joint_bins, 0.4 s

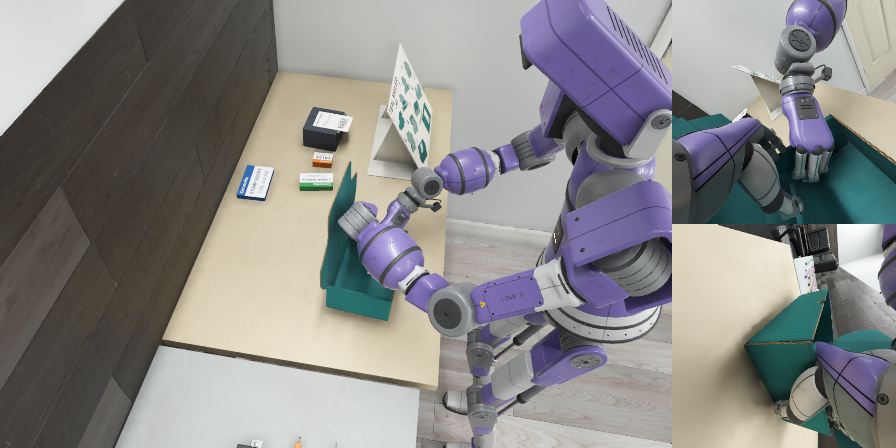R joints 10 35 -25 99 54 -34 -86, 427 -161 19, 65 -8 -75, 11 99 -1, 7, tips 13 34 124, 20 56 123, 4 57 125, -12 55 122. L joints 51 2 -49 68 63 -65 -59, 444 -126 86, 9 -10 -99, 8 99 -9, 64, tips 15 -8 125, 21 -90 125, 4 -84 125, -13 -86 122. Torso joints 525. Base. Camera 389 756 1147, 9 -65 -76, -99 -16 1

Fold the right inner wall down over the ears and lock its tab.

128 128 128 128 128 128 128 27 127 124 128 128 126 127 128 130 128 128 130 128 128 128 128 128 128 128 128 130 128 128 128 128 131 128 128 127 128 128 128 128 128 128 128 128
